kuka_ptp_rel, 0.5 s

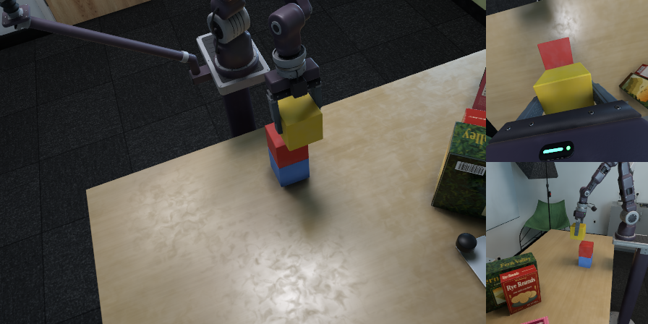R joints -23 14 -2 130 -4 30 24, 412 59 268, 12 0 -99, -1 100 0, 87. Camera 1101 -191 1041, -63 9 -77, 32 94 -15

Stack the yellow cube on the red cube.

PTP_REL {A1 -3.60, A2 -5.58, A3 -0.88, A4 13.52, A5 -2.31, A6 -7.85, A7 5.63}
GRIP(77.7)
